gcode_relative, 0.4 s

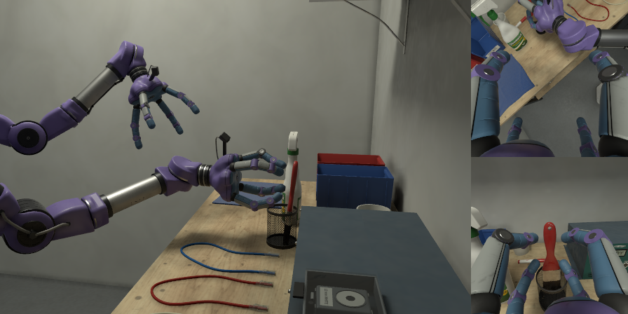R 843 -427 173, 65 -76 -1, -53 -44 -73, 69, tips 0 -44 179, 46 0 179, 0 44 178, -43 0 178. L 730 -23 277, 18 -54 -82, -75 -62 24, 195, tips 0 110 179, 110 0 179, 0 -110 179, -110 0 179. Camera 148 -1187 471, 58 79 -22, 81 -59 0

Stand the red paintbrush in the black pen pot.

T1 G91 G1 X-29.8 Y35.6 Z40.3 A7.3 B6.3 C6.3 S82.8
T1 M100 (thumb) 0.0 -5.5 0.1
T1 M100 (index) 6.5 0.0 0.3
T1 M100 (middle) 0.0 6.0 0.2
T1 M100 (ring) -6.2 -0.1 0.3
T2 G91 G1 X0.0 Y-0.1 Z0.0
